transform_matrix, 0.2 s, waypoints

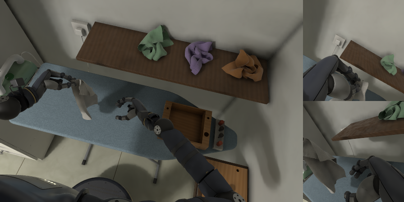R 452 -92 1061, -18 83 -53, 98 21 0, 40, tips 15 19 124, 24 74 126, 6 74 125, -10 40 66, -22 39 59. L 472 85 1183, 43 -79 -44, -87 -50 4, 0, tips 15 -34 125, 23 -48 125, 7 -46 125, -10 -43 56, -22 -42 51. Base. Camera 120 -253 1833, 47 5 -88, 22 -97 7
right matrix: -0.110 0.978 -0.180 0.452 0.516 0.211 0.830 -0.092 0.849 -0.001 -0.528 1.061; gripper: 0.040; thumb: 0.015 0.019 0.124; index: 0.024 0.074 0.126; middle: 0.006 0.074 0.125; ring: -0.010 0.040 0.066; little: -0.022 0.039 0.059
left matrix: 0.250 -0.865 0.435 0.472 -0.360 -0.500 -0.788 0.085 0.899 0.040 -0.436 1.183; gripper: 0.000; thumb: 0.015 -0.034 0.125; index: 0.023 -0.048 0.125; middle: 0.007 -0.046 0.125; ring: -0.010 -0.043 0.056; little: -0.022 -0.042 0.051
base: 0.000 0.000 0.000

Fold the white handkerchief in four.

left matrix: 0.161 -0.881 0.445 0.473 -0.239 -0.472 -0.848 0.084 0.957 0.030 -0.287 1.182; thumb: 0.017 -0.060 0.115; index: 0.020 -0.038 0.121; middle: 0.004 -0.036 0.119; ring: -0.010 -0.044 0.056; little: -0.021 -0.041 0.052
